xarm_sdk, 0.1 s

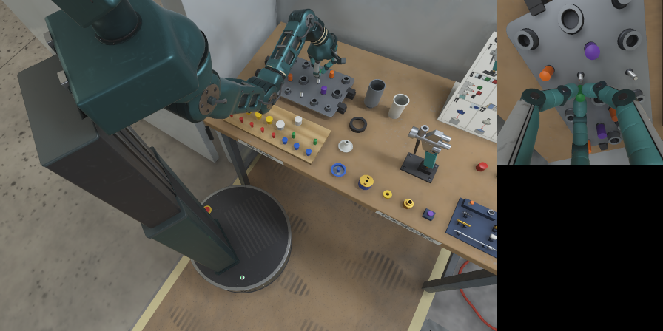R 563 193 80, 0 0 -100, -92 40 0, 8, tips 0 -12 152, 10 6 152, -12 7 152. Base. Camera 44 -425 981, 11 43 -90, 86 -49 -13
arm.set_servo_cartesian([562.5, 193.2, 79.5, -179.8, 0.0, -113.7])
arm.set_gripper_position(46)
arm.move_thumb(0.0, -11.6, 152.0)
arm.move_index(10.1, 5.8, 152.4)
arm.move_middle(-11.8, 6.8, 151.6)
base.move(0.0, 0.0, 0.0)

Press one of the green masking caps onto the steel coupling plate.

arm.set_servo_cartesian([562.4, 192.8, 75.4, -179.8, 0.1, -113.7])
arm.set_gripper_position(0)
arm.move_thumb(0.0, -5.8, 149.1)
arm.move_index(1.4, 1.2, 147.7)
arm.move_middle(-4.3, 2.3, 147.6)
base.move(-0.1, 0.0, 0.0)
